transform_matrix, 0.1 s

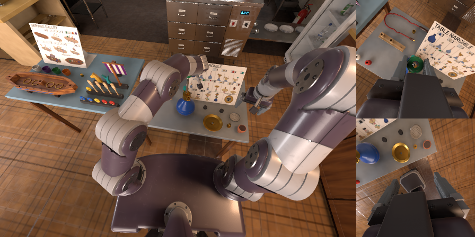R 379 -318 396, 13 -5 -99, -36 -93 0, 94. L 624 -35 378, 62 16 -77, 26 -97 0, 43. Base. Camera 9 0 933, 49 2 -87, 4 -100 0
right matrix: 0.922 -0.364 0.130 0.379 -0.361 -0.931 -0.049 -0.318 0.138 -0.002 -0.990 0.396; gripper: 0.094
left matrix: 0.744 0.256 0.617 0.624 0.197 -0.967 0.164 -0.035 0.638 0.000 -0.770 0.378; gripper: 0.043
base: 0.000 0.000 0.000

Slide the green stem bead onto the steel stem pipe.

right matrix: 0.922 -0.364 0.129 0.378 -0.361 -0.931 -0.050 -0.318 0.138 -0.001 -0.990 0.396
left matrix: 0.741 0.254 0.621 0.624 0.195 -0.967 0.162 -0.035 0.642 0.001 -0.767 0.377; gripper: 0.033
